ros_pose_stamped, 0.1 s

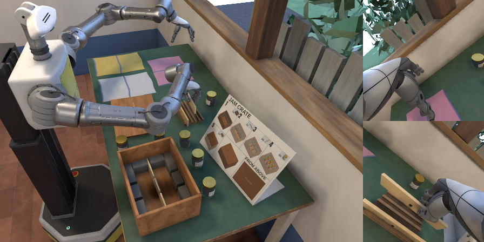R 694 107 126, 0 0 -100, 97 23 0, 2, tips 17 39 134, 25 58 135, 6 56 135, -12 54 131. L 710 462 302, 0 0 -100, -100 -10 0, 104, tips 9 10 133, 25 -112 135, 6 -113 135, -11 -113 131. Base. Camera 405 -1022 1046, 15 72 -68, 98 -19 2
right_pose: {position: {x: 0.6938, y: 0.1073, z: 0.1257}, orientation: {x: 0.621, y: 0.783, z: 0.001, w: 0.002}}
right_gripper: {position: 0.0025}
right_thumb: {thumb_x: 0.0166, thumb_y: 0.0386, thumb_z: 0.1342}
right_index: {index_x: 0.0246, index_y: 0.0582, index_z: 0.1352}
right_middle: {middle_x: 0.0064, middle_y: 0.0565, middle_z: 0.1354}
right_ring: {ring_x: -0.0117, ring_y: 0.0543, ring_z: 0.1312}
left_pose: {position: {x: 0.7097, y: 0.4615, z: 0.3020}, orientation: {x: 0.740, y: -0.673, z: 0.002, w: 0.001}}
left_gripper: {position: 0.1037}
left_thumb: {thumb_x: 0.0088, thumb_y: 0.0099, thumb_z: 0.1331}
left_index: {index_x: 0.0249, index_y: -0.1124, index_z: 0.1349}
left_middle: {middle_x: 0.0065, middle_y: -0.1126, middle_z: 0.1353}
left_ring: {ring_x: -0.0113, ring_y: -0.1132, ring_z: 0.1313}
base: {forward: 0.0000, left: 0.0000, turn_left: 0.000}

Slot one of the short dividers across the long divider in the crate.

right_pose: {position: {x: 0.6893, y: 0.1002, z: 0.1665}, orientation: {x: 0.622, y: 0.783, z: -0.001, w: 0.002}}
right_gripper: {position: 0.0000}
right_thumb: {thumb_x: 0.0194, thumb_y: 0.0635, thumb_z: 0.1239}
right_index: {index_x: 0.0219, index_y: 0.0456, index_z: 0.1300}
right_middle: {middle_x: 0.0056, middle_y: 0.0484, middle_z: 0.1315}
right_ring: {ring_x: -0.0111, ring_y: 0.0501, ring_z: 0.1294}
left_pose: {position: {x: 0.7097, y: 0.4613, z: 0.3019}, orientation: {x: 0.740, y: -0.673, z: 0.001, w: 0.001}}
base: {forward: 0.0001, left: 0.0000, turn_left: 0.000}
